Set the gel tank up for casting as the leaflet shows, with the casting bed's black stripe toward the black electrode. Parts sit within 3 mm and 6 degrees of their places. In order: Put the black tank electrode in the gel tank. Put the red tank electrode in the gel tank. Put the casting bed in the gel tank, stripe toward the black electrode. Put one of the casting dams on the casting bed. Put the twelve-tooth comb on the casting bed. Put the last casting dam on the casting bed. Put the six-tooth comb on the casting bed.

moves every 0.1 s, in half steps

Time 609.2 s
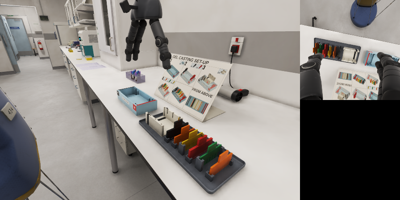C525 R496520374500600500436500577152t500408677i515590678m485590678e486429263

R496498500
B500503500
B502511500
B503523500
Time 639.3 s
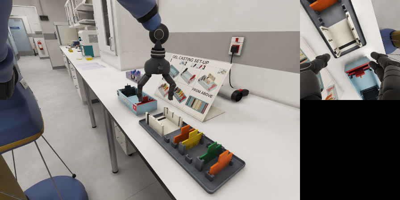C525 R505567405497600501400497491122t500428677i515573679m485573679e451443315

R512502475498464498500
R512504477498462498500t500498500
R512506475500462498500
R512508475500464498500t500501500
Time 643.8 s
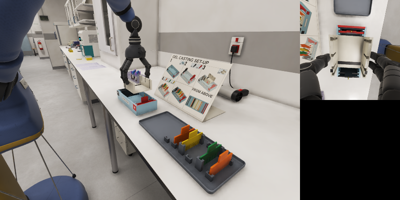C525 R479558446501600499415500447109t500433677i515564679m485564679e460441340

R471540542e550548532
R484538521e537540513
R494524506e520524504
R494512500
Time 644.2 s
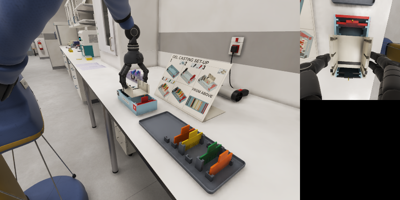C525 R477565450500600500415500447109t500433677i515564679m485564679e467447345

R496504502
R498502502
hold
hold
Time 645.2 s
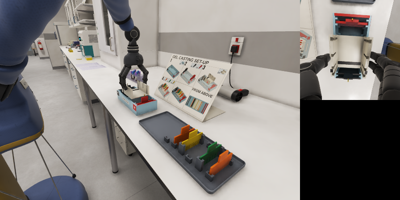C525 R476567450500600500415500447109t500433677i515564679m485564679e468448345

R494508498500498498500
R496508500
R496506500500500500500
R498506502
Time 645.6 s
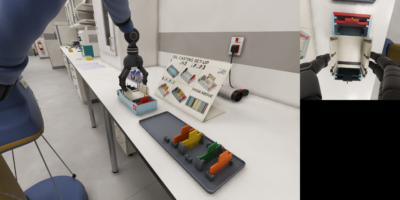C525 R476569450500600500416500447109t500433677i515564678m485564678e468449345

R498496500
R496494500
hold
hold
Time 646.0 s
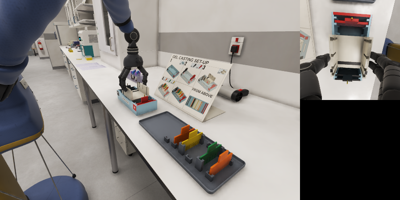C525 R476569450500600500415500447109t500433677i515564678m485564678e468449345

hold
hold
R498490502
R498486502
R496486502
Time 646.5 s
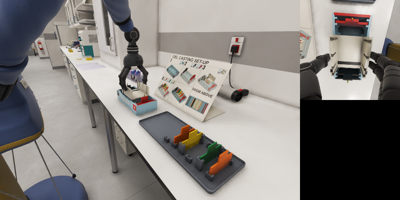C525 R476568450500600500415500447109t500433677i515564678m485564678e468448345

R496490500
hold
hold
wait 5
R498498500
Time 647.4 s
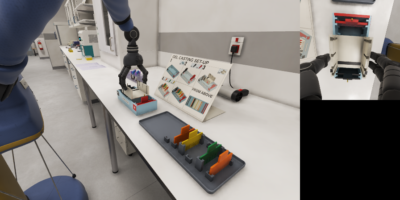C525 R476567450500600500415500447109t500433677i515564678m485564678e467448345

R498500500
R500504500500500498500
R498506502
R496508502
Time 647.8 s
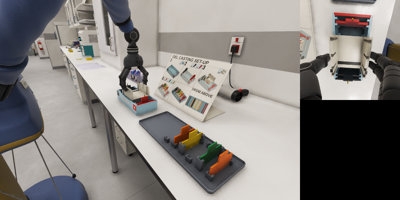C525 R476569450501600500415501447109t500433677i515564678m485564678e468449345

R496506500
R498506500
R498506500
R496508502
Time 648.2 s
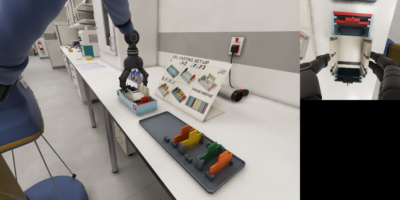C525 R476571450501600500415501447109t500433677i515564678m485564678e468449346

R496508502
R496508500
R498508500
R498506500
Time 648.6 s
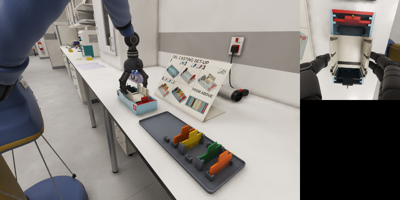C525 R476574450501600500415501447109t500433677i515564678m485564678e469450346

R498506500
R496506500
R496508500
R496508500
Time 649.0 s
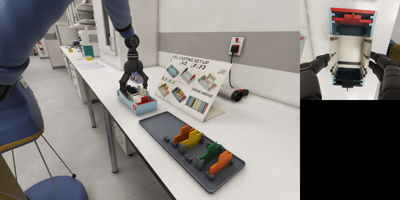C525 R476576450501600500415501447109t500433677i515564678m485564678e470451347

R496506500
R496506500
R498506500
R498506502
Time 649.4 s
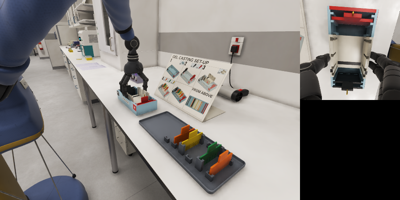C525 R476578450501600500415501447109t500433677i515564678m485564678e471452347

hold
R496496500
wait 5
R498496502t500511500i500492500m500492500
Rt500503500i500498500m500498500
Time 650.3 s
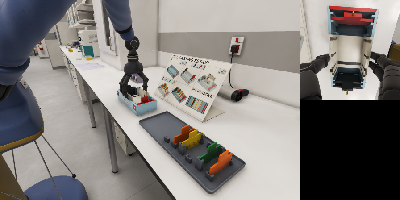C525 R476578450501600500415501447109t500433677i515564678m485564678e471452347

Rt500499500i500501500m500501500
Rt500498500i500502500m500502500
Rt500497500i500503500m500503500
R496496500t500496500i500504500m500504500
Rt500493500i500507500m500507500
Rt500495500i500506500m500506500
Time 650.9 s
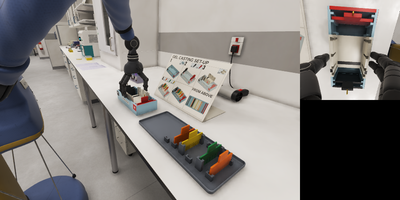C525 R476578450501600500415501447120t500427677i515570678m485570678e471452347

hold
Ri500502500m500502500
R498494500
R498480500
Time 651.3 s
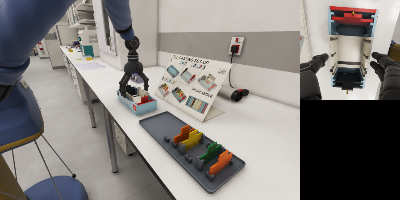C525 R476577450501600500415501447127t500424677i515574678m485574678e471452347

R500466496t500506500i500496500m500496500
R507452483500502500500
R519446463500508500500t500509500i500492500m500492500
R532456446500518502500t500509500i500489500m500489500
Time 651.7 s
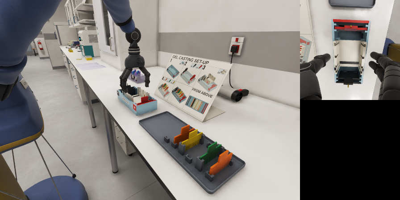C525 R479568445501600501413501450114t500432677i515568678m485568678e467449341

R539474439500530502500i500489500m500488500e497520434
R541488437500536502500t500506500i500488500m500488500e503530436
R537496439500536500500t500505500i500488500m500488500e503530442
R535498441498536500500t500506500i500488500m500488500e500528446
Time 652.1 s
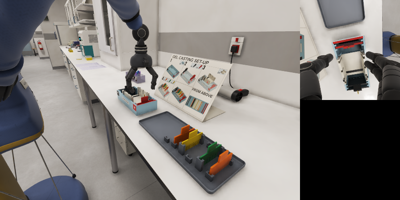C525 R488566431500600502404500474091t500439677i515553678m485553678e466454327

R535500441498538502500t500507500i500488500m500488500e494518453
R535500441500538502500t500508500i500488500m500488500e483504457
R535498441498538500500t500508500i500488500m500488500e477490462
R535498441498538500500t500510500i500488500m500488500e481500460
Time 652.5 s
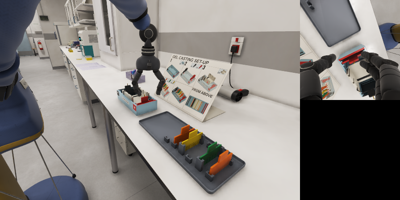C525 R497566418498600502400498502068t500449677i515540678m485539678e463455317

R537500441500536500500t500511500i500488500m500488500e483506461
R537500439500536500500t500512500i500488500m500488500e487514459
R537498439498536502500t500512500i500487500m500488500e483502467
R537500439498538502500t500512500i500487500m500487500e480494472
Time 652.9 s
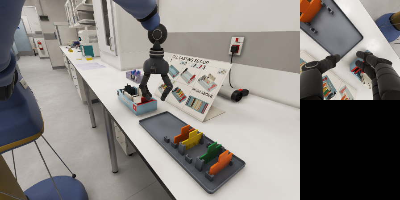C525 R505567405497600503404496529040t500463677i515525678m485525678e459456308

R537498441498538500500t500513500i500494500m500494500e484504469
R535498441500536500500t500513500i500494500m500494500e486510469
R535500439500536500500t500513500e482498476
R537498439498538500500t500503499i500495499m500495499e484498479
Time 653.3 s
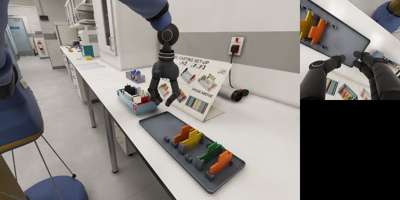C525 R513568392497600504416495554018t500478677i515518678m485518678e454456301

R535498441498538500500t500503500i500499500m500499500e492514473
R535500441500538502500t500503500e494516473
R537500439500538502500e485496485
R539498437498536500500e487496489
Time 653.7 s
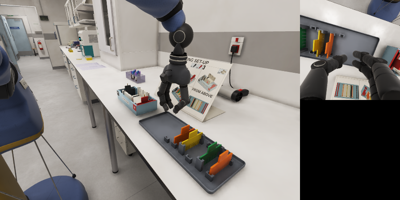C525 R522568379496600505434493575014t500481677i515517678m485517678e451457296

R539498435498534500500e495512482
R537504435498524500500
R537510439498514500500
R528512456500506498500
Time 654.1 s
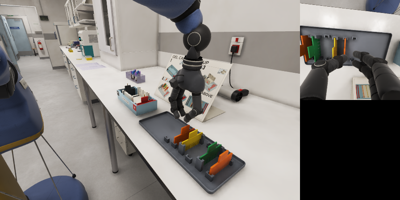C525 R530570366496600506447493584013t500482677i515517678m485517678e450459292

R514512473
R505508488498500498500
R498504496
R496502502
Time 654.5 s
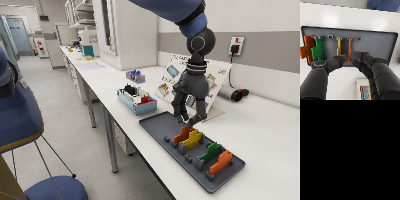C525 R532572363497600505447494585013t500482677i515517678m485517678e450461290

hold
R498498500
hold
hold
hold
